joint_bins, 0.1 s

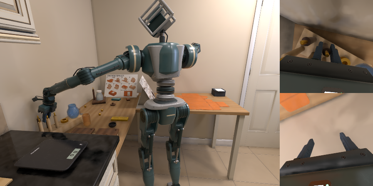R joints 107 49 -109 59 -97 68 -137, 647 -477 372, 41 -25 -88, 52 85 0, 80. L joints 124 116 -135 55 80 -51 13, 128 819 113, 13 31 -94, 91 -42 -2, 23. Torso joints 498. Base. Camera -914 450 536, 92 -27 -28, -29 -96 -3

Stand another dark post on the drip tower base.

128 128 128 128 128 128 128 186 128 128 128 128 128 128 128 0 128 128 128 128
